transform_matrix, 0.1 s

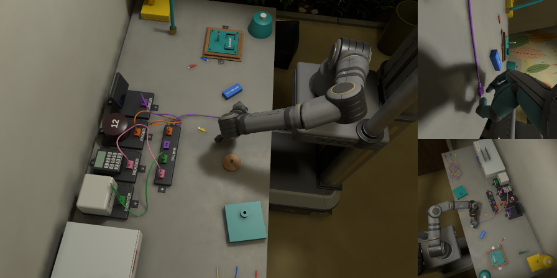R 333 130 10, -54 -16 -83, 28 -96 0, 8, tips 15 24 91, 15 53 92, 5 38 53. Base. Camera 439 741 1047, 1 -44 -90, -99 -11 4
matrix: 0.793 0.275 -0.543 0.333 0.227 -0.961 -0.155 0.130 -0.565 0.000 -0.825 0.010; gripper: 0.008; thumb: 0.015 0.024 0.091; index: 0.015 0.053 0.092; middle: 0.005 0.038 0.053
base: 0.000 0.000 0.000

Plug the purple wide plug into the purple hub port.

matrix: 0.787 0.359 -0.502 0.348 0.304 -0.933 -0.191 0.125 -0.537 -0.003 -0.844 0.046; gripper: 0.011; thumb: 0.015 0.022 0.091; index: 0.015 0.056 0.092; middle: 0.005 0.037 0.055
